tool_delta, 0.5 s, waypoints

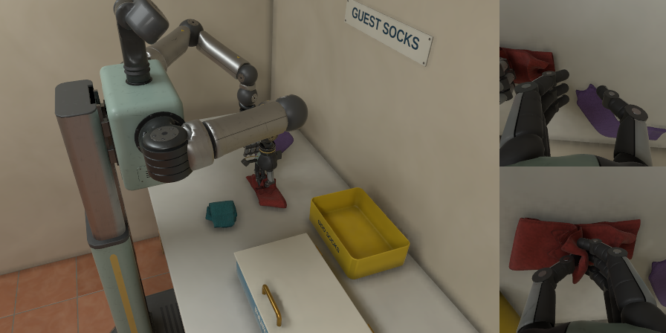R 55 980 1260, -1 100 6, -39 -6 92, 1, tips 0 -11 144, 23 1 145, 0 9 149, -23 -1 145. L -14 924 1413, 0 100 -1, -39 0 92, 43, tips 0 31 145, 23 -29 147, 0 -30 147, -23 -29 147. Base. Camera 1017, 0 58 81, 100 1 0

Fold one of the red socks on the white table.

R500505501500500500533t500482501i500526502m500519497r500527501 L500500500500500500501t500500501i500499500m500500500r500499500 B500500500
